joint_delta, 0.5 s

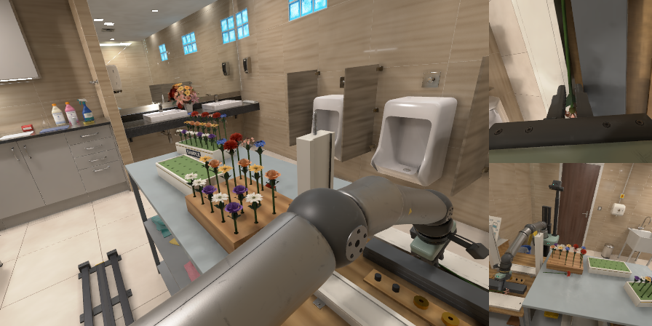R joints 1 72 -4 43 2 38 -86, 857 -34 57, 46 -5 -89, -88 10 -46, 14. Torso joints 440. Base. Camera 197 -164 566, 52 78 -35, 81 -58 -10

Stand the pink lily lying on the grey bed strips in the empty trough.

R503551501428499520502500 B500500500
